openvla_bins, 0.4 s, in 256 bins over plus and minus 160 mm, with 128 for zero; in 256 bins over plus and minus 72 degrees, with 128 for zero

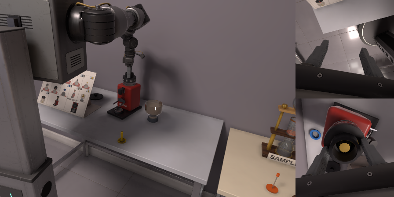R -121 -160 1388, -6 91 42, -3 42 -91, 67. L -685 -214 1214, -6 91 42, 60 37 -71, 66. Base. Camera 703, 6 -91 -42

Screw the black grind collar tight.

128 128 128 133 50 92 156 128 128 128 128 128 128 154 128 128 128
